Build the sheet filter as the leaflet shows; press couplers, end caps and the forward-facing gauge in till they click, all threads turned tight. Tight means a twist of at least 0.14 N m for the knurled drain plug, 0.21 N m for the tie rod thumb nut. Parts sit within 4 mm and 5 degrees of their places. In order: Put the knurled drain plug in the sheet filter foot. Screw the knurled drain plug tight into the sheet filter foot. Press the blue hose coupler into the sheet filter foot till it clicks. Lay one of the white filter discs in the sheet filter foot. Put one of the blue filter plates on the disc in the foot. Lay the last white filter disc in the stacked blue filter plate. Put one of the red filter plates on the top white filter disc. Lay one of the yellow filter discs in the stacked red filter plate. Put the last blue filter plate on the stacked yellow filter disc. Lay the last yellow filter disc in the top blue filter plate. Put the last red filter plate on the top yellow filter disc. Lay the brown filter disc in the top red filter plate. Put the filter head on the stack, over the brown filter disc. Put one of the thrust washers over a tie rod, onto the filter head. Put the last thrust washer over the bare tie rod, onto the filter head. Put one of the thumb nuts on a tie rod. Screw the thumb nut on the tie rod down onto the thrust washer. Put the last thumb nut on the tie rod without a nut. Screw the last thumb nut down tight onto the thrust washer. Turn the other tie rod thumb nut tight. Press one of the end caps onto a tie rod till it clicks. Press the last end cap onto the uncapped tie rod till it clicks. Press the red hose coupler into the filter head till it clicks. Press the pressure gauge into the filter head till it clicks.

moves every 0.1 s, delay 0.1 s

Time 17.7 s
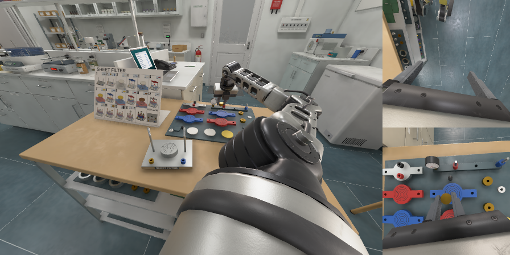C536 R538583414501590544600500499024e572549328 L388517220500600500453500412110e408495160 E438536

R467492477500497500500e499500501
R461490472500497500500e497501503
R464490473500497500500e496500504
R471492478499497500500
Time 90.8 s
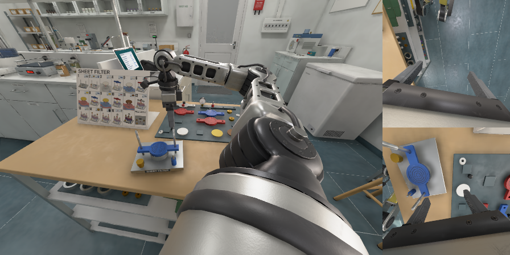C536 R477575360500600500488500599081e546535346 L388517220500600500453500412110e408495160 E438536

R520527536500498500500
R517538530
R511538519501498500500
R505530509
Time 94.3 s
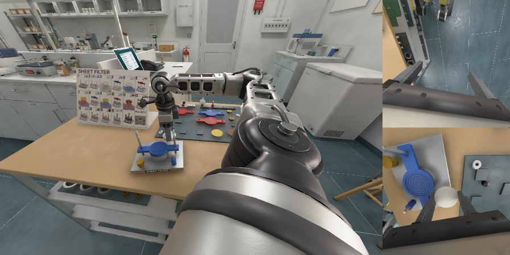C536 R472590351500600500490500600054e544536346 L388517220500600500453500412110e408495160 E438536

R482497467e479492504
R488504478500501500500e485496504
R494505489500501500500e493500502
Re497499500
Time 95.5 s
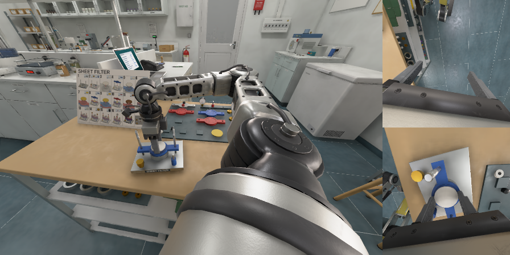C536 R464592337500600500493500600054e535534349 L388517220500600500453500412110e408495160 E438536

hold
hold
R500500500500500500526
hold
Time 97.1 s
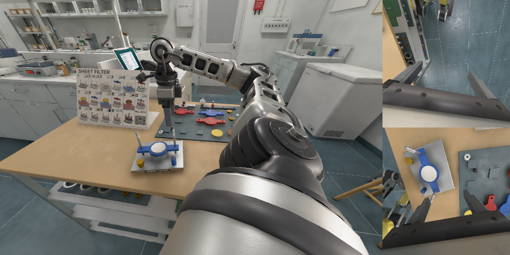C536 R479567352500600500500500600080e546534346 L388517220500600500453500412110e408495160 E438536

R536512535500503500500
R528512528
R522511523500501499500
R520511521501502499500
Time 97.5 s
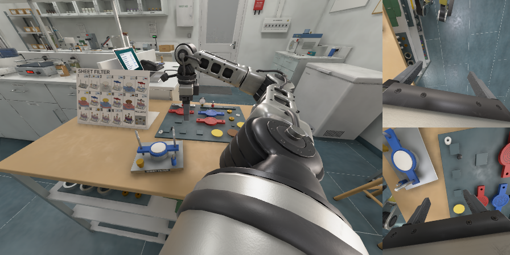C536 R493572366500600500503500600080e557538341 L388517220500600500453500412110e408495160 E438536

R524514524501502500500
R530519530500502500500e512508491
R535522535500503500500e511508492
R536523537500503500500e509505493
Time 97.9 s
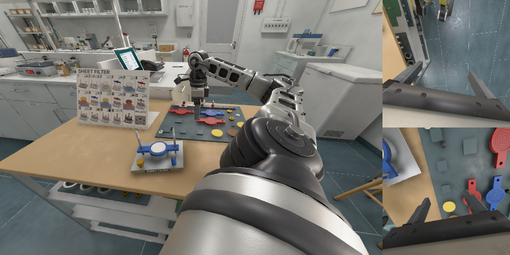C536 R505579377500600499506501600080e562540338 L388516220500600500453500412110e408495160 E438536

R536524536501503500500e506501496
R535526535501503500500e503502497
R529524529501503500500
R518520519
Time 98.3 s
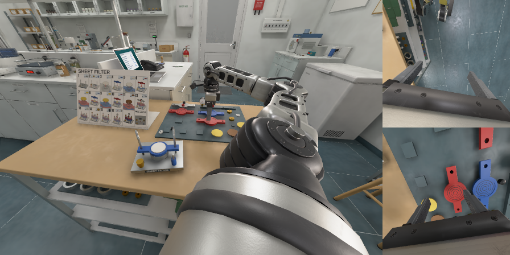C536 R522591394500600500511500599080e564542336 L388517220500600500453500412110e408495159 E438536

R509514510
R503506504
hold
hold
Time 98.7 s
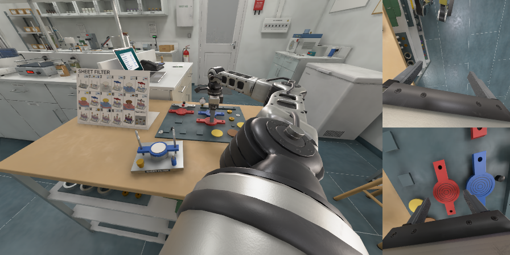C536 R524595396500600500512500599080e564542336 L388517220500600500453500412110e408495159 E438536

hold
hold
R499508501
R498517501
R498519501
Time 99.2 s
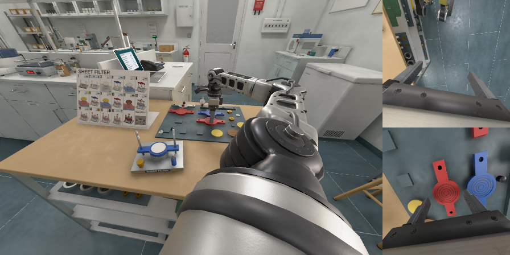C536 R524597396500600500512500599080e564542336 L388517220500600500453500412110e408495160 E438536

R499515500
R500509500
hold
hold
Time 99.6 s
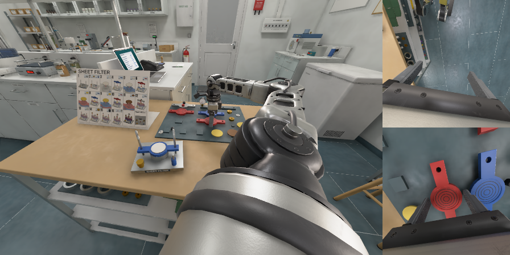C536 R524603396500600500512500599080e563541336 L388517220500600500453500412110e408495160 E438536

hold
R500499500500500500460
R500499500500500500460
R500500500500500500460
R500500500500500500490
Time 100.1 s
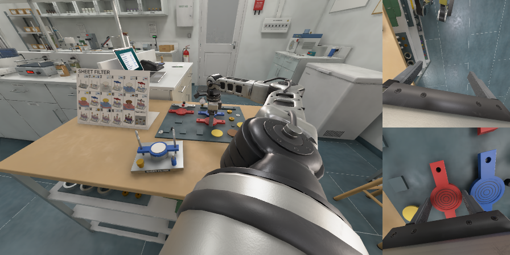C536 R524602397500600500512500599071e563541336 L388517220500600500453500412110e408495160 E438536

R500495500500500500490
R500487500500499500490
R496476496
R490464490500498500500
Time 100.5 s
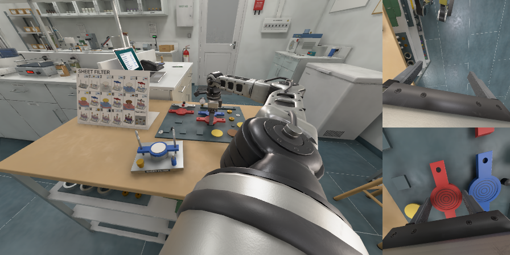C536 R524599396500600500511500599071e563541336 L388517220500600500453500412110e408495159 E438536

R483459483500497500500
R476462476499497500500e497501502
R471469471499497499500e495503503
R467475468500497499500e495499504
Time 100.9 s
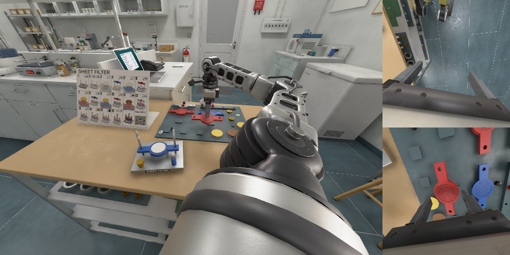C536 R515582388500600500507500600072e564541336 L388517220500600500453500412110e408495160 E438536

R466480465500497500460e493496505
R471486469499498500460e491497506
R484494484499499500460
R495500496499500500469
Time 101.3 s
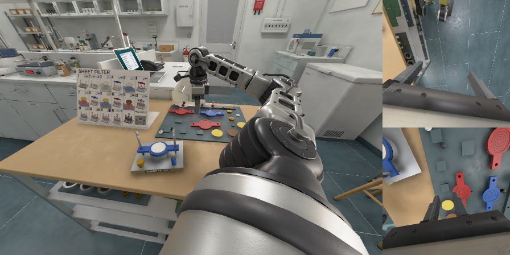C536 R502574375500600501503499600021e561540338 L388517220500600500453500412110e408495160 E438536

hold
R500500500500500500500
R500500500500500500540
R501496500501500500540
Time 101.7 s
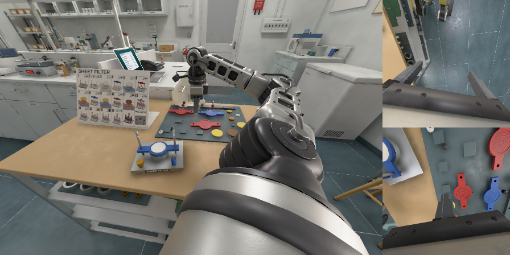C536 R502574375501600501503499600000e560540338 L388517220500600500453500412110e408495160 E438536

R502491501501500500540
R507496508502501499540
R514507516503501499530
R517513517504501499500
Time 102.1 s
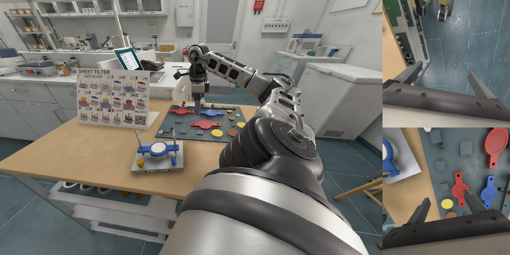C536 R504573377501600503504497600086e561540338 L388517220500600500453500412110e408495160 E438536

R516513515503501499500
R514514514503501498500
R515519515504501498500
R516528516505501498500
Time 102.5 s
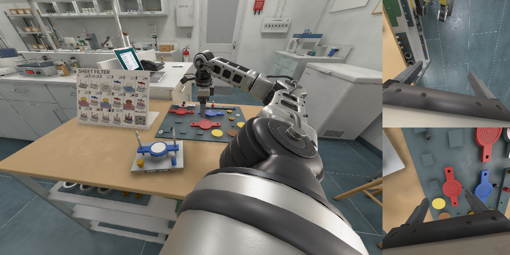C536 R511579384504600508506492600086e563541336 L388517220500600500453500412110e408495160 E438536

R514535515505502498500
R510532510505501499500e506504495
R504524505504501499500e503505497
R501512501
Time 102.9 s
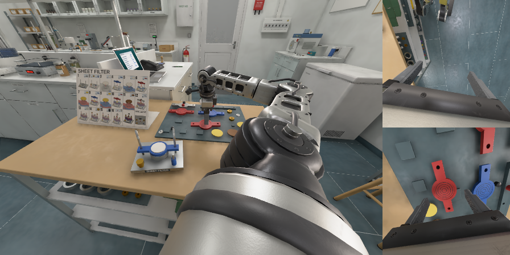C536 R516592389506599514507485599086e566542334 L388516220500600500453500412110e408495160 E438536

R500504500
hold
hold
R499508500
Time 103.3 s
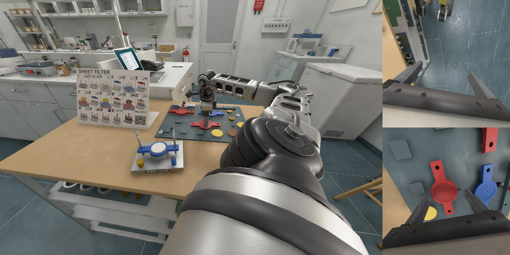C536 R516595389507599515508484598086e567543333 L388517220500600500453500412110e408495160 E438536

R499517500499499500500
R499519500
R500516500
R500509500
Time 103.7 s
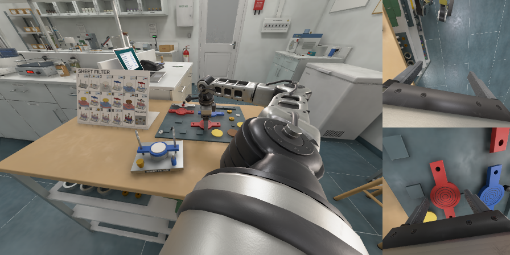C536 R516601389507599515507485599086e566542334 L388517220500600500453500412110e408495160 E438536

R500503500
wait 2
R499501500500500501460
R499501500500500501460
R500500500500501500460
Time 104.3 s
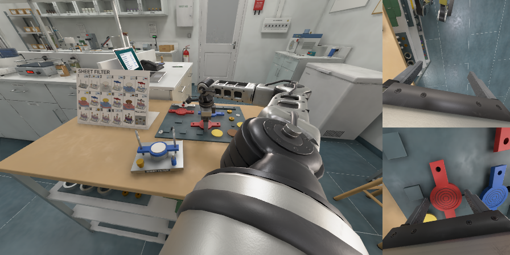C536 R516603389506599514507485599077e566542334 L388517220500600500453500412110e408495160 E438536

R500500500500501500490
R500496500500500500490
R500488500500499500490
R496475496499498500500
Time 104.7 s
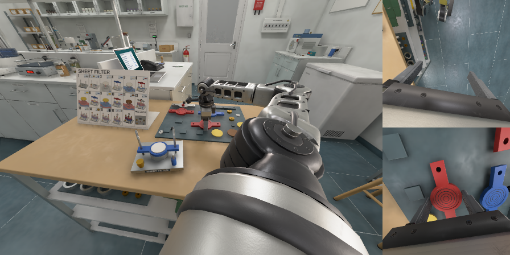C536 R516602389506599514507485599071e566542334 L388517220500600500453500412110e408495160 E438536

R491462490498498501500
R484457484498498501500
R477460477497498500500
R471467471497497500500e487500509
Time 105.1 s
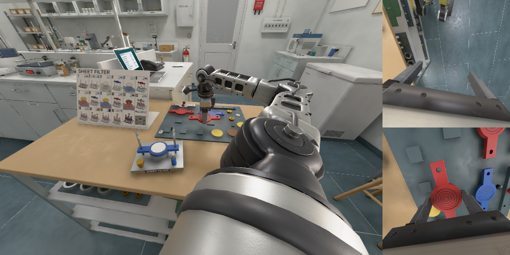C536 R512588385504599512505487599071e566542334 L388517220500600500453500412110e408495160 E438536

R468473467497497501500
R467478466497498501500
R467483466497498501500
R471488471498498501500
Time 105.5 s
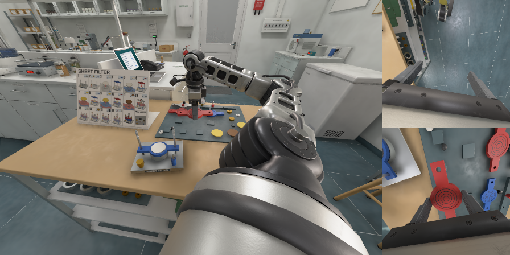C536 R499575372503600509501491600071e560540338 L388517220500600500453500412110e408495160 E438536

R479492479498498500500
R481494481498499500500
R477493477498499501500
R471491470498498501500
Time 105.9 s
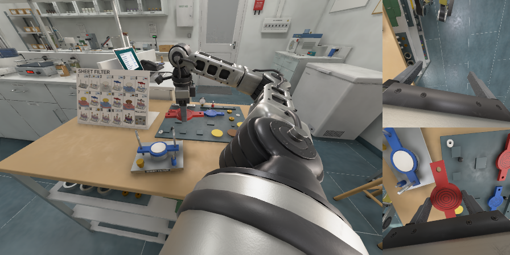C536 R488571362502600506499494600071e554537342 L388517220500600500453500412110e408495160 E438536

R466490465497497501500
R463492463497497501500
R463494463497498501500
R469498469498498501500e471489507
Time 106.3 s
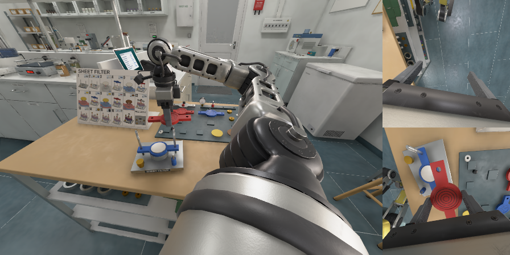C536 R474568347501600503495497600071e543533347 L388517220500600500453500412110e408495160 E438536

R480504479e481490503
R489506488499499500500e491497502
Re496501501
hold
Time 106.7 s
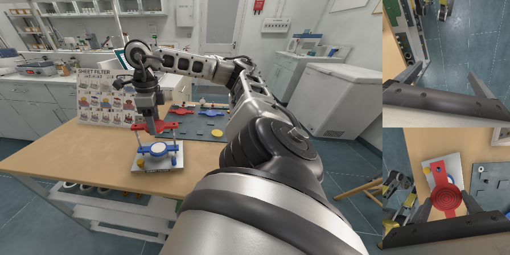C536 R464568338501600501493499600071e533530349 L388517220500600500453500412110e408495160 E438536

hold
hold
R500504501
R499508501
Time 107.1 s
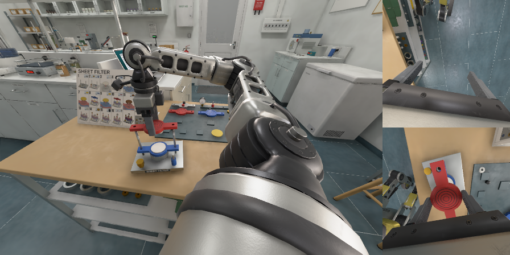C536 R464569337501600500493500600071e533530349 L388517220500600500453500412110e408495160 E438536

R500511500
R500515499
R500526500
R500535500
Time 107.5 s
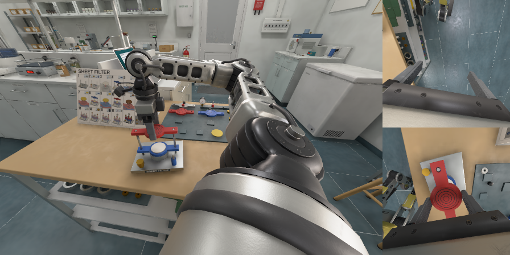C536 R464575338501600500493500600071e534531349 L388517220500600500453500412110e408495160 E438536

R500537500
R500533500
R500523500
R500513500
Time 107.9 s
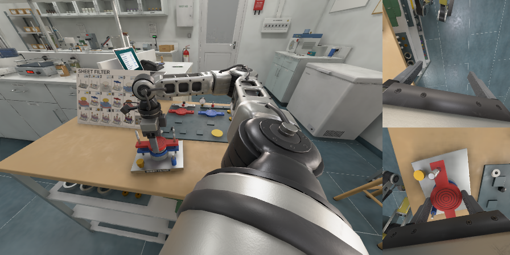C536 R464590338501600500493500600071e535535349 L388517220500600500453500412110e408495160 E438536

R500505500
hold
R500500500
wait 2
R500500500500499500510
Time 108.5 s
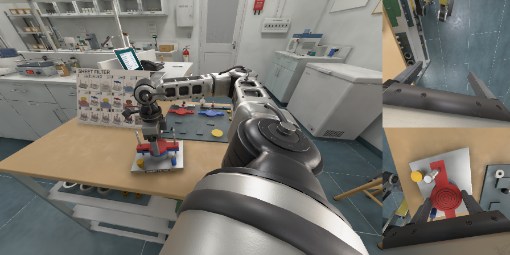C536 R464592338501600500493500600071e535535349 L388517220500600500453500412110e408495160 E438536

hold
hold
hold
R500498500
R500490500
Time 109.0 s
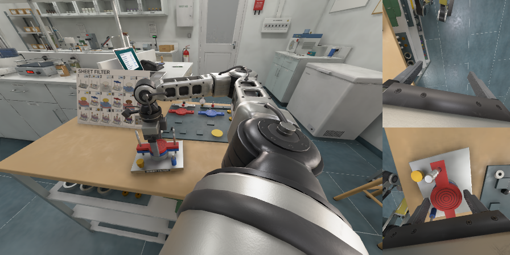C536 R464592338501600500492500600081e535535349 L388517220500600500453500412110e408495160 E438536

R502479501
R506465503
R513457507500499500500
R524459513
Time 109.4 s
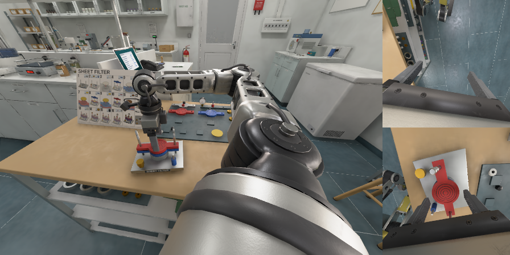C536 R465583338501600500492500600081e536534349 L388517220500600500453500412110e408495160 E438536

R534467518500499500500
R541479522500499500500
R544489523500499500500
R544498524500499500500
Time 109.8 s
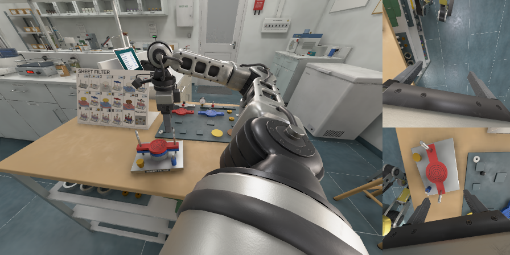C536 R479569345500600500490500600081e548535345 L388517220500600500453500412110e408495160 E438536

R540502522e530515484 Le500500500
R530504516500499499500
R523505512
R526507514
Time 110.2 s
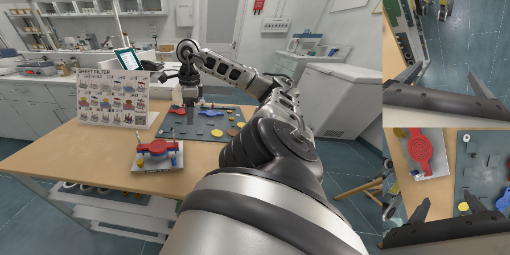C536 R495569354499600500489500599081e560541338 L388517220500600500453500412110e408495160 E438536

R533510518500499500500e524505482
R539514521e528498477
R542518522500499500500e528492475
R542522522e524489476
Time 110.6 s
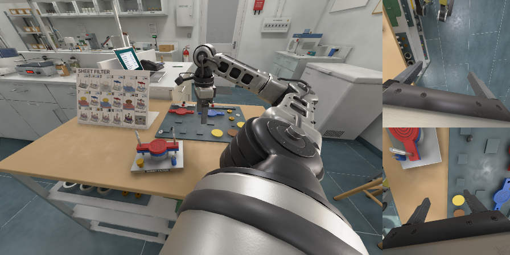C536 R509573361500600500488500599081e570542331 L388517220500600500453500412110e408495160 E438536

R539528520500499500500e519493479
R532535517e514498483
R523538513501499500500e509502488
R512531507
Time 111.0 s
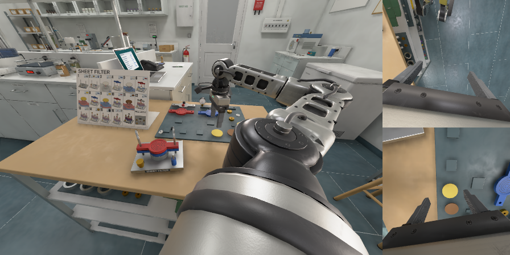C536 R527587370499600499486501599081e579539321 L388517220500600500453500412110e408495160 E438536

R505521502
R501510500
hold
hold
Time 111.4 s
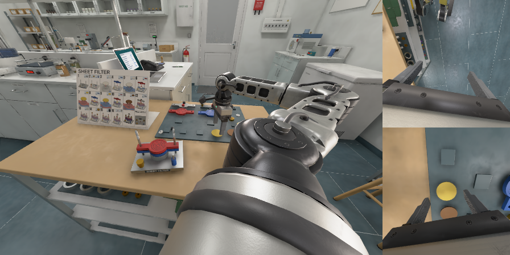C536 R529595371500600500486500599081e580539320 L388517220500600500453500412110e408495160 E438536

hold
hold
R500505500500500500489
R499510501
R499513501
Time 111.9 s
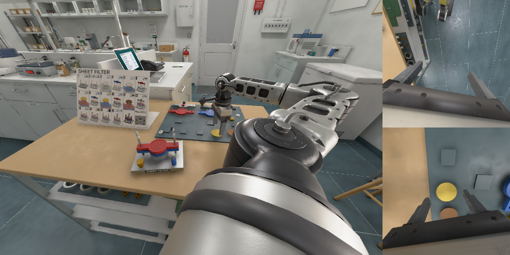C536 R529596371500600500486500599070e580539320 L388517220500600500453500412110e408495160 E438536

R499513500
R500512500
R500509500
R500505500
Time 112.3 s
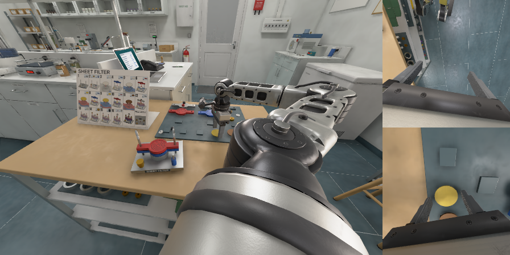C536 R528602371500600500486500599070e579539320 L388517220500600500453500412110e408495160 E438536

hold
hold
R500500500500500500460
R500500500500500500460
R500500500500500500460
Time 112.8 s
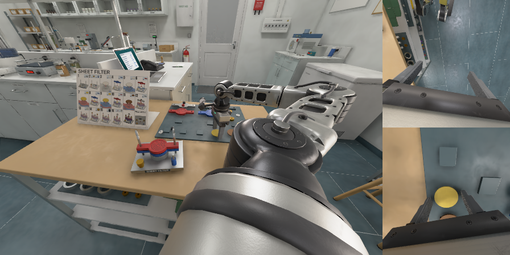C536 R528602371500600500486500599055e579539321 L388517220500600500453500412110e408495160 E438536

R500500500500500500490
R500498500500500500490
R500491500500500500490
R499480499e500501500
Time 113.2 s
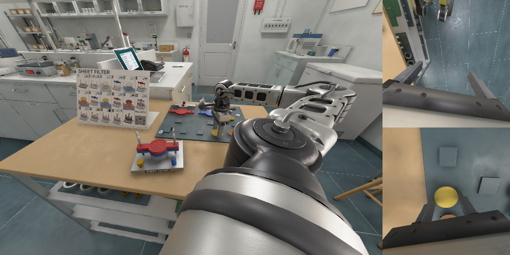C536 R528602371500600500486500599054e579539321 L388517220500600500453500412110e408495160 E438536

R495466497e499503501
R489454494500501500500
R480452490
R473456486499501499500
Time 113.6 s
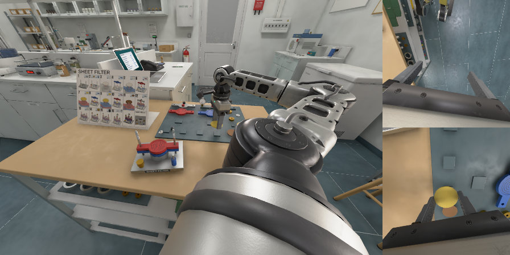C536 R525586370499600501487499599054e579540321 L388517220500600500453500412110e408495160 E438536

R466463482499501499500e485487518 Le501500500
R460469478499501500500e483485518
R456477476500501500500e478493522
R456482477500501500500e472500525
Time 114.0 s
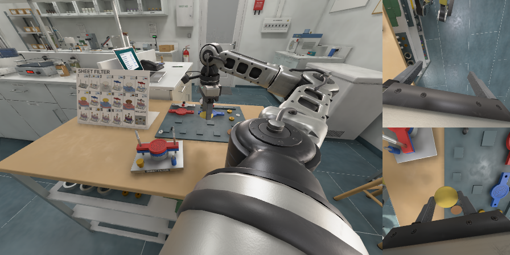C536 R510570362500600500488500599054e573535328 L388517220500600500453500412110e408495160 E438536

R464488481
R473493485499501501500
R474496486
R469496484500501500500
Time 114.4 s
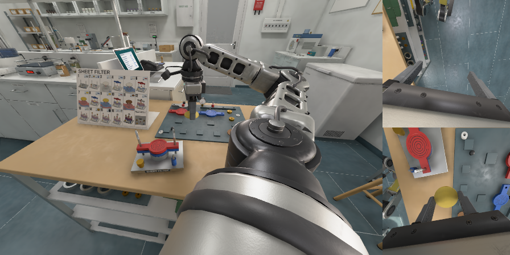C536 R495566354500600500489500599054e562535337 L388517220500600500453500412110e408495160 E438536

R460499479500501500500
R454503475
R454511475500501500500
R457521477
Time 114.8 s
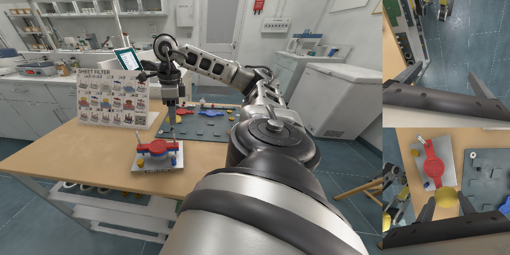C536 R477566345500600500491500600054e548536345 L388517220500600500453500412110e408495159 E438536

R466534482500501501500
R477542487500501501500
R488537494500501501500
R496526498
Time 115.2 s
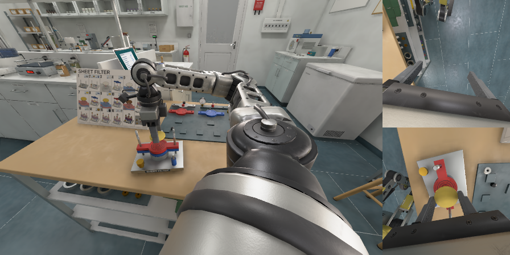C536 R465581338500600500492500600054e535539349 L388517220500600500453500412110e408495159 E438536

R500513500
hold
R500500500
hold
R500501500
R500504500e499498500
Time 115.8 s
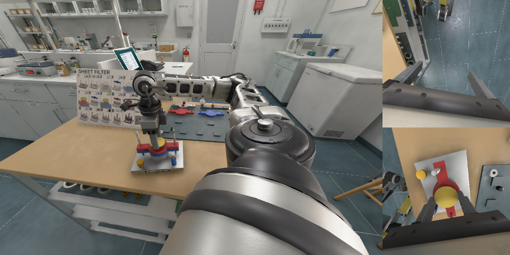C536 R464586337499600500493500600054e535541349 L388517220500600500453500412110e408495159 E438536

R500508501e501498500
R500508501
R500507500
R500504500
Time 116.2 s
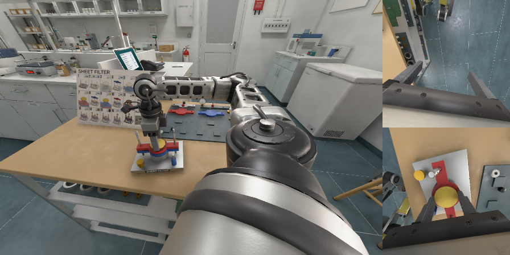C536 R464588338499600500492500600054e535540349 L388517220500600500453500412110e408495159 E438536

R500502500
hold
hold
R500500500500500500532
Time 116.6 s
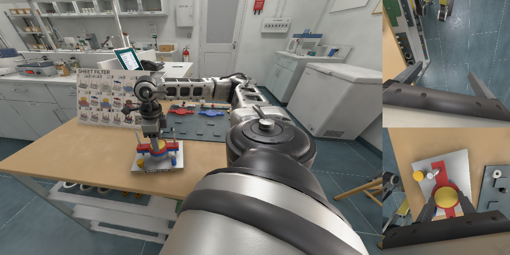C536 R464590338499600500492500600054e535541349 L388517220500600500453500412110e408495160 E438536

hold
hold
hold
R500498500500501500500
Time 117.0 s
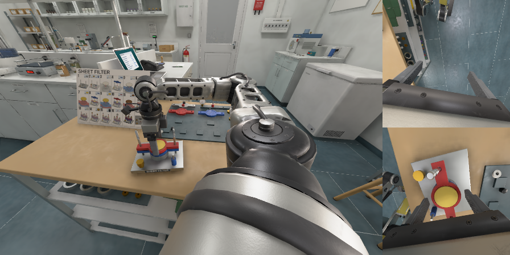C536 R464590338499600500492500600086e535541349 L388517220500600500453500412110e408495160 E438536

R501491501500503500500
R502483505500505500500
R509482516500508501500
R515485527500510501500
